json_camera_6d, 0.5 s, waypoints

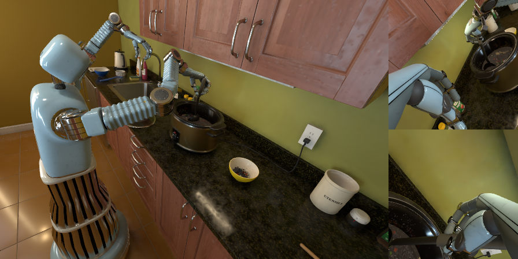R 32 -211 1011, 7 97 22, 87 -16 46, 11, tips 17 74 126, 25 105 127, 6 98 125, -11 97 122, -28 100 106. L -348 -478 1143, -13 85 52, -98 -17 3, 46, tips 16 -58 127, 25 -120 127, 6 -121 127, -11 -121 123, -27 -124 106. Camera 652, 13 -85 -52
{"right": {"position": [0.032, -0.211, 1.011], "rotation": [-0.487, -0.162, 0.858, 0.871, -0.165, 0.463], "gripper": 0.011, "thumb": [0.017, 0.074, 0.126], "index": [0.025, 0.105, 0.127], "middle": [0.006, 0.098, 0.125], "ring": [-0.011, 0.097, 0.122], "little": [-0.028, 0.100, 0.106]}, "left": {"position": [-0.348, -0.478, 1.143], "rotation": [-0.118, 0.504, -0.856, -0.985, -0.171, 0.034], "gripper": 0.046, "thumb": [0.016, -0.058, 0.127], "index": [0.025, -0.120, 0.127], "middle": [0.006, -0.121, 0.127], "ring": [-0.011, -0.121, 0.123], "little": [-0.027, -0.124, 0.106]}}

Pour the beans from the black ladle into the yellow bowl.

{"right": {"position": [0.050, -0.172, 0.994], "rotation": [-0.495, -0.423, 0.759, 0.862, -0.126, 0.492], "gripper": 0.000, "thumb": [0.019, 0.086, 0.122], "index": [0.023, 0.090, 0.122], "middle": [0.006, 0.097, 0.125], "ring": [-0.011, 0.097, 0.122], "little": [-0.028, 0.101, 0.106]}, "left": {"position": [-0.347, -0.478, 1.143], "rotation": [-0.118, 0.505, -0.855, -0.984, -0.172, 0.034], "gripper": 0.046, "thumb": [0.016, -0.058, 0.127], "index": [0.025, -0.120, 0.127], "middle": [0.006, -0.121, 0.127], "ring": [-0.011, -0.121, 0.123], "little": [-0.027, -0.124, 0.106]}}
